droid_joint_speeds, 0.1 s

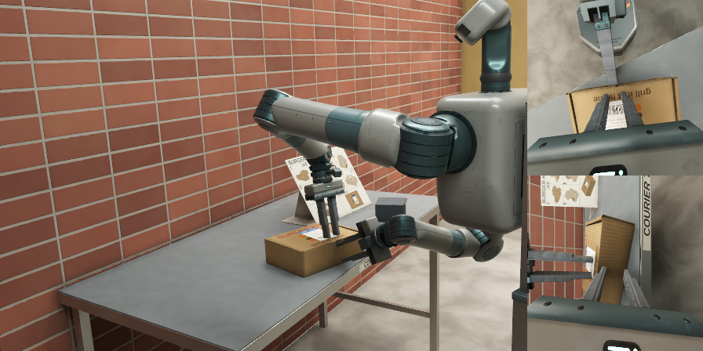R joints 25 13 -74 121 -33 -96 -22, 533 15 52, 88 0 -47, -47 0 -88, 40. L joints 102 9 -124 86 116 -64 64, 586 16 102, -17 0 -99, 0 100 0, 30. Torso joints 733. Base. Camera -590 1128 624, 79 -58 -20, -60 -80 -6

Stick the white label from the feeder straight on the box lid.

[0.00, 0.00, 0.00, 0.00, 0.00, 0.00, 0.00, 0.69, 0.00, 0.01, 0.01, 0.01, -0.01, 0.00, 0.00, 0.77, 0.001, 0.000, 0.000, 0.00]
